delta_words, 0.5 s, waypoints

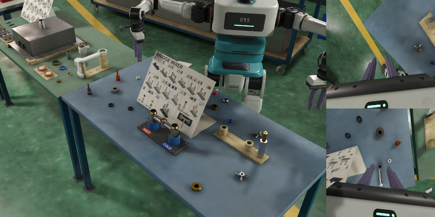R -143 982 1767, 0 100 0, -32 0 95, 48. L 704 998 1318, 0 100 0, -99 0 -14, 32. Base. Camera 1168, 0 61 79, 100 0 0

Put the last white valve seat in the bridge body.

R left 15 down 127 away 60 cw 15 L up 1 tipaway 0 B500500500
